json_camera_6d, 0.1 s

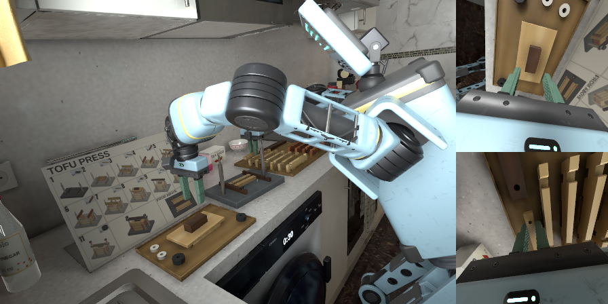R 129 1 1369, 12 95 29, 77 9 -63, 15. L -99 129 792, 12 95 28, -78 -8 61, 46. Base. Camera 459, -11 -95 -29
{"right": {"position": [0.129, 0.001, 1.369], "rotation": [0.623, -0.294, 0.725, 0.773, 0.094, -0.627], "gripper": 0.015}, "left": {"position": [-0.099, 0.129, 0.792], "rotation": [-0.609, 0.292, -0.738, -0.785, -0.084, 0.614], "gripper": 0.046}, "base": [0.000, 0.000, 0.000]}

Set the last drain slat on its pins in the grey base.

{"right": {"position": [0.116, -0.030, 1.335], "rotation": [0.630, -0.293, 0.719, 0.768, 0.097, -0.633], "gripper": 0.000}, "left": {"position": [-0.099, 0.129, 0.792], "rotation": [-0.609, 0.292, -0.738, -0.785, -0.084, 0.614], "gripper": 0.046}, "base": [0.000, 0.000, 0.000]}
